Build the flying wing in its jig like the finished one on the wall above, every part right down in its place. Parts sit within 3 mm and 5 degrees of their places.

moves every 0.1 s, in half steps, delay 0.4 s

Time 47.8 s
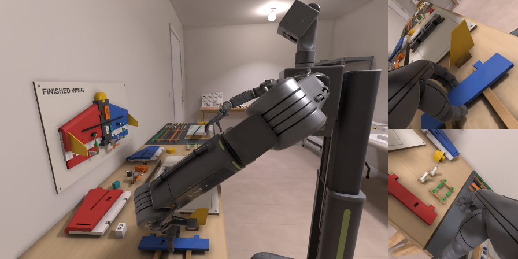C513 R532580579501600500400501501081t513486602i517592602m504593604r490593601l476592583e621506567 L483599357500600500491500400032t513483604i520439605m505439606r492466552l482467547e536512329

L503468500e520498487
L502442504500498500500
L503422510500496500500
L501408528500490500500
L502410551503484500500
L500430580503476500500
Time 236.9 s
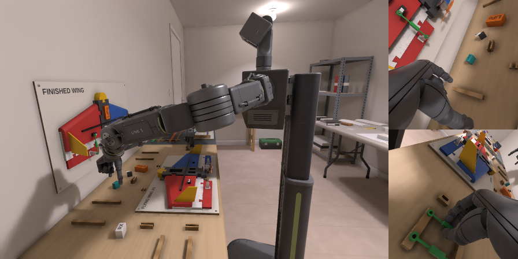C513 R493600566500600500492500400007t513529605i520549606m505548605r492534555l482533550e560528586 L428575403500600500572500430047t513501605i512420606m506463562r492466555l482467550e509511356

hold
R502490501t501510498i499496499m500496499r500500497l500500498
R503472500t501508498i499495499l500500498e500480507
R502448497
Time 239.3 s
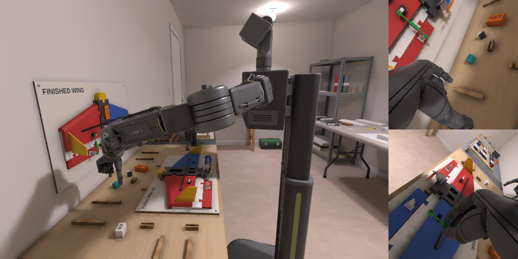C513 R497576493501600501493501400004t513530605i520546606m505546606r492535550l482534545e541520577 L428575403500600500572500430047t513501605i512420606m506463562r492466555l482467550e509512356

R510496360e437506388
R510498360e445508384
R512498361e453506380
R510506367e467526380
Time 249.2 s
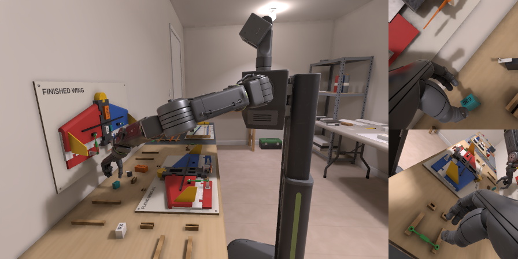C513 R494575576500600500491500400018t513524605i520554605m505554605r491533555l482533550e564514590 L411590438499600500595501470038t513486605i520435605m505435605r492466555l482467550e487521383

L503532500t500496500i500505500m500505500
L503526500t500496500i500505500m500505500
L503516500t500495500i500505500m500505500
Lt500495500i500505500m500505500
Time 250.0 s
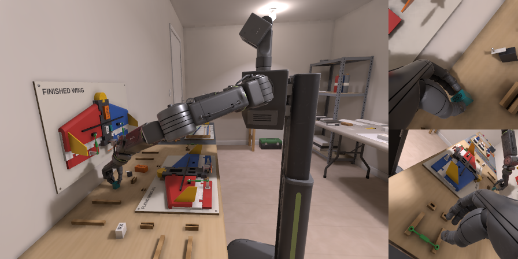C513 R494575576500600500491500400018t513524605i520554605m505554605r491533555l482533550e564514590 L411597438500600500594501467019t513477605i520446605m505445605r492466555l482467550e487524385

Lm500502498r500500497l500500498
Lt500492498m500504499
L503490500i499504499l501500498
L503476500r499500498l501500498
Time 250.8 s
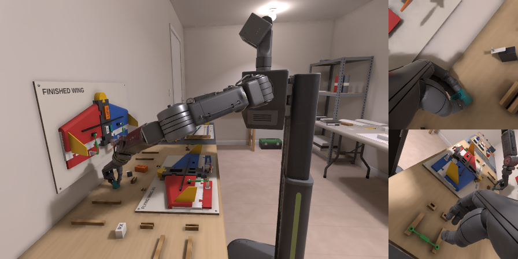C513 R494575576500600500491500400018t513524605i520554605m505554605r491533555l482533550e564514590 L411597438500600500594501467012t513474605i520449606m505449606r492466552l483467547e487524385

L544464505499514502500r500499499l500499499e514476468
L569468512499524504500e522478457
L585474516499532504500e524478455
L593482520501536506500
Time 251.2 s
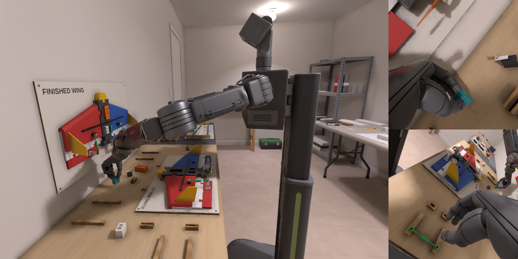C513 R494575576500600500491500400018t513524605i520554605m505554605r491533555l482533550e564514590 L412591438499600500594501466012t513474605i520449606m505449606r491466551l483467546e487522383

L593486522501540506500
L596490525500542507500
L598494526500544507500
L601496526502546507500
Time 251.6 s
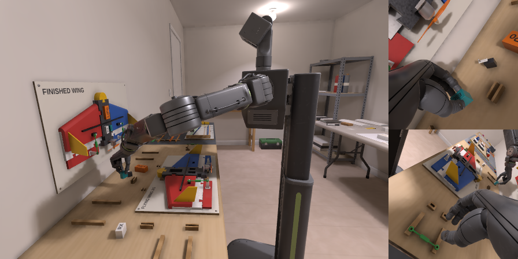C513 R494575576500600500491500400018t513524605i520554605m505554605r491533555l482533550e564514590 L422586440497600500589503454012t513474605i520449606m505449606r492465550l482466545e491518377

L602496527502548507500
L602496527502548507500
L602496527502548507500
L604496525505546506500
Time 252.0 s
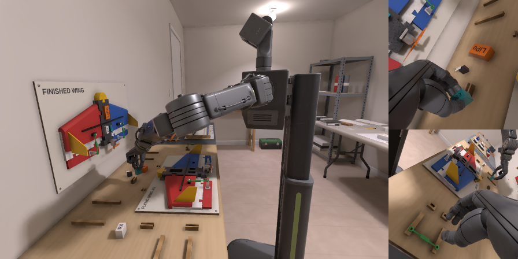C513 R494575576500600500491500400018t513524605i520554605m505554605r491533555l482533550e564514590 L438584445492600501575506435012t513474605i520449606m505449606r492465550l482466545e496517369

L604496525505546506500
L602496527506548505500
L601496526505546506500
L596496525506546505500
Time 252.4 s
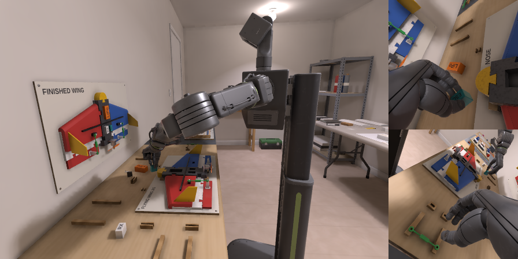C513 R494575576500600500491500400018t513524605i520554605m505554605r491533555l482533550e564514590 L454584449489599504555510417012t513474605i520449606m505449606r492465550l482466545e500516364

L590496523506542505500e502490497
L580496520505538504500e500490497
L571498518505534504500
L567500518503530502500
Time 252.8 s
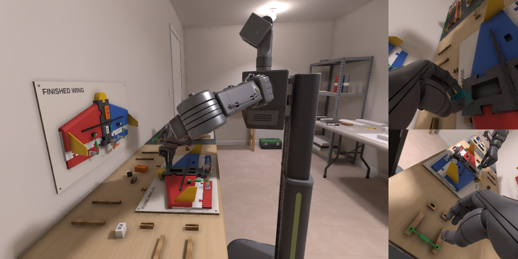C513 R494575576500600500491500400018t513524605i520554605m505554605r491533555l482533550e564514590 L470583454487599510531514406012t513474605i520449606m505449606r492465550l482466545e504516361

L565506516504530501500
L565510516504530501500
L556516515504526501500
L543522510503518502500
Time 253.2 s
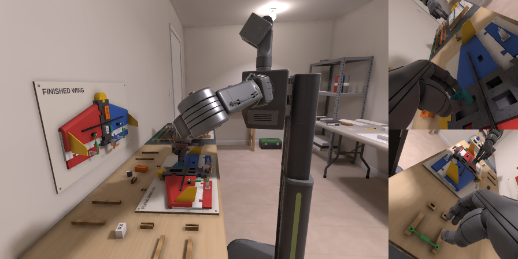C513 R494575576500600500491500400018t513524605i520554605m505554605r491533555l482533550e564514590 L483582457487598516510517402012t513474605i520449606m505449606r492465550l482466545e505514360

L528522506502512501500
hold
hold
hold
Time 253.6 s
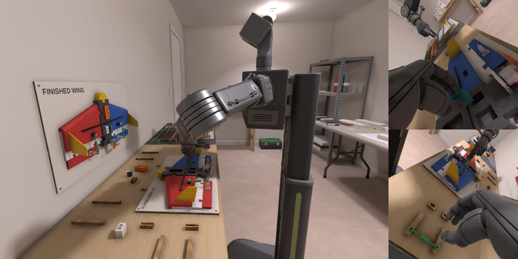C513 R494575576500600500491500400018t513524605i520554605m505554605r491533555l482533550e564514590 L493584460489597520494520402012t513474605i520449606m505449606r492465550l482466545e504515361

hold
L501500498504500501500
L500502500507500500500
L500504500507500500500
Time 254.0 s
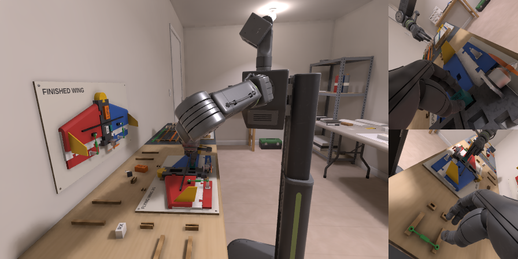C513 R494575576500600500491500400018t513524605i520554605m505554605r491533555l482533550e564514590 L495587461489597521490520403012t513474605i520449606m505449606r492465550l482466545e503517362

L500504500507500500500
L503504500
L503504500
L503506500
L503508500
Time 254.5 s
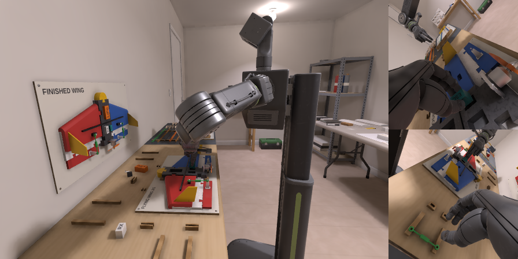C513 R494575576500600500491500400018t513524605i520554605m505554605r491533555l482533550e564514590 L495587461489596524490523403012t513474605i520449606m505449606r492465550l482466545e503517362

L504506498
L505504496498500499500
L503502500488500493500
L500502507474500488500
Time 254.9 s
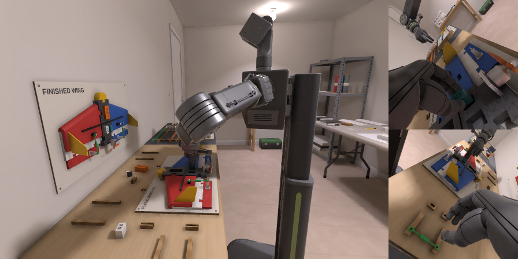C513 R494575576500600500491500400018t513524605i520554605m505554605r491533555l482533550e564514590 L495588461489596526490525404012t513474605i520449606m505449606r492465550l482466545e503517362

L496502512465500484500
L494504515463500482500
L496506512472500487500
L498510506
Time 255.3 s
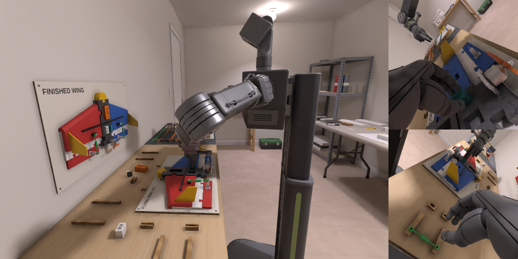C513 R494575576500600500491500400018t513524605i520554605m505554605r491533555l482533550e564514590 L495589461491597522491522403012t513474605i520449606m505449606r492465550l482466545e503517362

L502514501
L503516500
L503512500
L501508498
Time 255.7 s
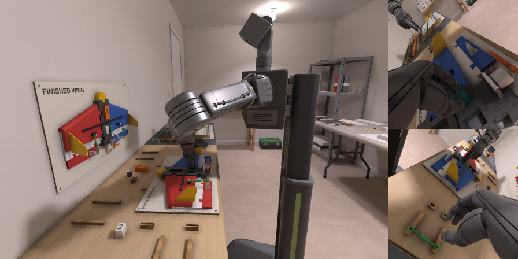C513 R494575576500600500491500400018t513524605i520554605m505554605r491533555l482533550e564514590 L494590462500600504492504400012t513474605i520449606m505449606r492465550l482466545e496516369

hold
hold
Lt501494499m499504498
hold
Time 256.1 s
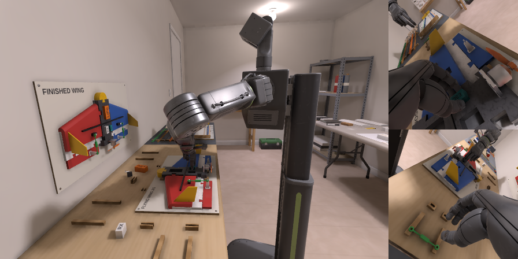C513 R494575576500600500491500400018t513524605i520554605m505554605r491533555l482533550e564514590 L495593462500600503492503400012t513474605i520449606m505449606r492465550l482466545e494517371

Lt501497499i500502499m500502499
L503500500t500499500i500499500m501500500
Lt500500499m501498500
Lt500501500i500498500m500498500
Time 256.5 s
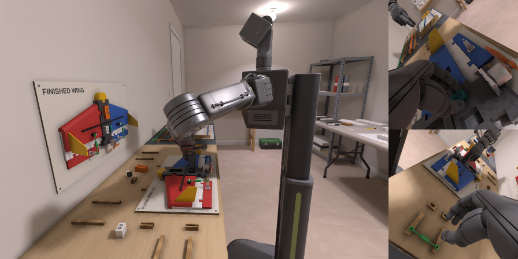C513 R494575576500600500491500400018t513524605i520554605m505554605r491533555l482533550e564514590 L494593462500600503492503400012t513474605i520449606m505449605r492465550l482466545e494517371

Lt500502500i500498500m500497500
L501500498t500503500i500497500m500497500
Lt500505500i500494500m500494500r500500502l500500501
Lr500500503l500500502
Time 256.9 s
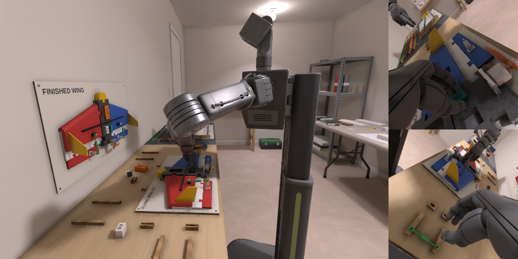C513 R494575576500600500491500400018t513524605i520554605m505554605r491533555l482533550e564514590 L494593462500600503492503400015t513475605i520448606m506448606r492465550l482466545e494518371

Lt499504500i500497500m500497500l500500503
hold
L503486500t499507500i500495500m500495500r500500502e495486504
L500468500t499507500l500500501e497480500
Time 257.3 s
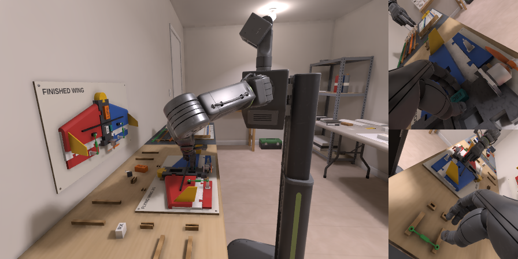C513 R494575576500600500491500400018t513524605i520554605m505554605r491533555l482533550e564514590 L494593462500600503492503400022t513479605i520444605m506443605r492466551l482466546e494518371

L483458500500496503500t500503500l500500501
L460458500499492504500r500500501
L437466500498486509500t501498500
L423478502500484510500r500501501
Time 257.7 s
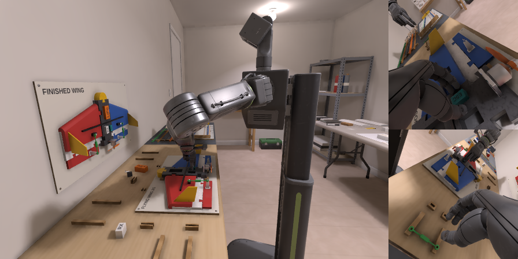C513 R494575576500600500491500400018t513524605i520554605m505554605r491533555l482533550e564514590 L494592462500600503492503400031t512484605i520440606m506439606r492465554l482466548e494517371

L418488503499482512500t500499500
L418494503499482512500
L410496503498480513500
L400500503499478514500
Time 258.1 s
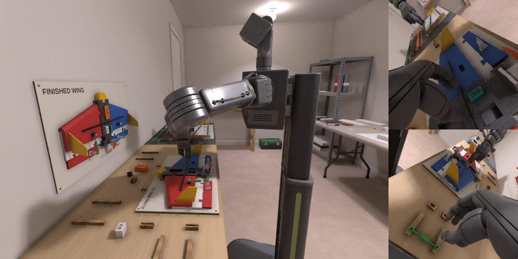C513 R494575576500600500491500400018t513524605i520554605m505554605r491533555l482533550e564514590 L487586462497600502497502400035t513485605i520437605m506437605r492466555l482466549e494513370

L388502503498476516500e478496529
L375502504497474518500
L369502504496472519500
L369500504494472521500
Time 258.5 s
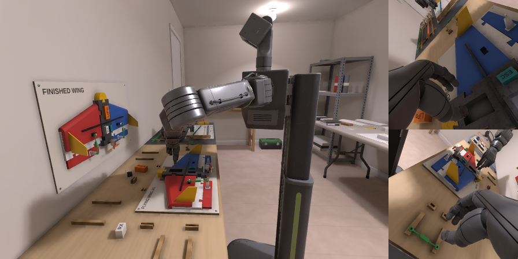C513 R494575576500600500491500400018t513524605i520554605m505554605r491533555l482533550e564514590 L472585463491600501507501400035t513484605i520437605m506437606r492466555l482466549e493513372

L382502504494474518500
L395502504495476516500
L408504503495480514500
L412506504495482514500
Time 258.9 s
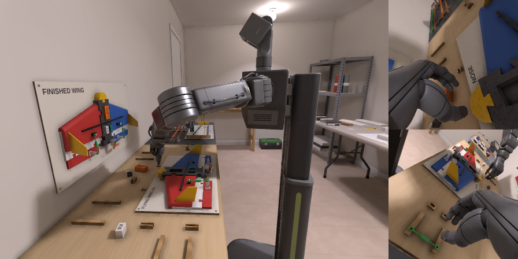C513 R494575576500600500491500400018t513524605i520554605m505554605r491533555l482533550e564514590 L452586464482598497522501402035t513484605i520437605m506437606r492466555l482466549e489513378

L415510504496482512500e478508553
L418516503494482511500
L433520502496484509500
L453524500497490508500
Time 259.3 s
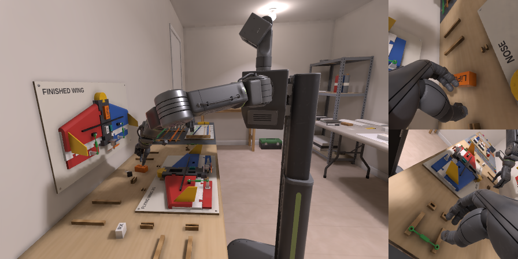C513 R494575576500600500491500400018t513524605i520554605m505554605r491533555l482533550e564514590 L433586464475596491534500406035t513484605i520437605m506437605r492466555l482466549e485514385

L476520499498494506500
hold
L498504499
hold
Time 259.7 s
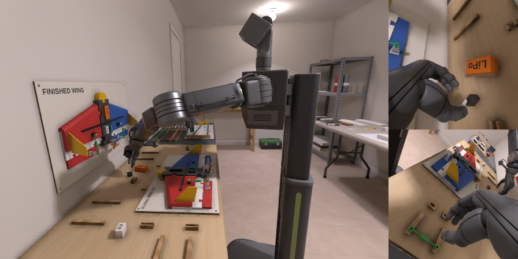C513 R494575576500600500491500400018t513524605i520554605m505554605r491533555l482533550e564514590 L420589465471595486543499410035t513484605i520437605m506437605r492466555l482466549e482516393

hold
hold
L503506500500496500500t500495500i500505500m500505500l501501501
L503514500500492500500
